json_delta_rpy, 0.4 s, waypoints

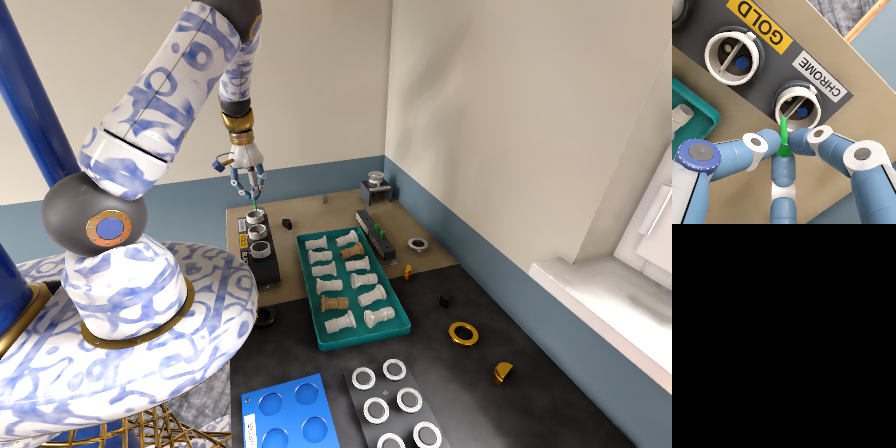R 194 444 938, 2 0 -100, -33 94 0, 6, tips 0 -11 145, 10 6 146, -9 5 146. Base. Camera 323 -417 1354, 10 84 -53, 99 -13 -3

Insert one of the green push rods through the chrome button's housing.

{"arm": {"position": {"x": -3.7, "y": 2.5, "z": -8.0}, "rotation": {"roll": 0.2, "pitch": 0.6, "yaw": 0.0}, "grip": 0.00, "thumb": {"thumb_x": 0.0, "thumb_y": 11.1, "thumb_z": -6.0}, "index": {"index_x": -15.1, "index_y": -8.9, "index_z": -9.3}, "middle": {"middle_x": 15.1, "middle_y": -7.8, "middle_z": -9.0}}, "base": {"forward": 0.0, "left": -0.1, "turn_left": 0.0}}
